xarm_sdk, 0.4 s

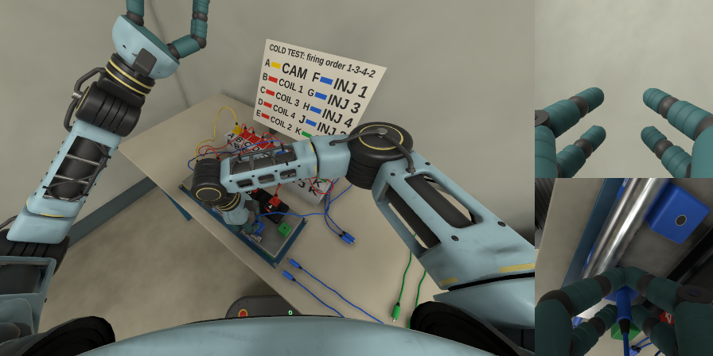R 348 38 905, 2 -30 -95, 98 -19 8, 0, tips 18 -4 129, 19 5 130, -19 11 130, -19 -11 131. L 505 104 1363, 44 -67 60, 16 -60 -78, 30, tips 19 23 131, 19 -24 131, -19 -24 131, -19 23 131. Base. Head -2 52. Camera 127 -2 1397, 61 -2 -79, -4 -100 0
right.set_servo_cartesian([348.0, 38.0, 905.3, 175.1, 16.8, 77.7])
right.set_gripper_position(0)
right.move_thumb(18.4, -3.6, 128.6)
right.move_index(18.6, 5.5, 129.8)
right.move_middle(-18.6, 11.3, 130.3)
right.move_ring(-18.6, -11.2, 130.7)
left.set_servo_cartesian([504.6, 104.0, 1362.5, -52.5, -9.1, -153.8])
left.set_gripper_position(229)
left.move_thumb(18.5, 22.7, 130.9)
left.move_index(18.6, -23.6, 131.3)
left.move_middle(-18.6, -23.5, 131.5)
left.move_ring(-18.6, 23.0, 131.1)
base.move(0.0, 0.0, 0.0)
head.move(-2.0, 52.1)

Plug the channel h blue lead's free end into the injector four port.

right.set_servo_cartesian([348.4, 38.0, 909.2, 175.2, 16.3, 77.7])
right.move_thumb(18.4, 20.1, 111.7)
right.move_index(18.6, -31.2, 98.9)
right.move_middle(-18.6, -29.2, 98.8)
right.move_ring(-18.6, 29.6, 99.1)
left.set_servo_cartesian([506.6, 104.6, 1361.9, -52.5, -9.2, -153.8])
left.set_gripper_position(233)
left.move_thumb(18.5, 23.2, 130.9)
left.move_index(18.6, -24.0, 131.2)
left.move_middle(-18.6, -23.1, 131.0)
left.move_ring(-18.6, 23.1, 131.4)
base.move(-0.1, 0.0, 0.0)
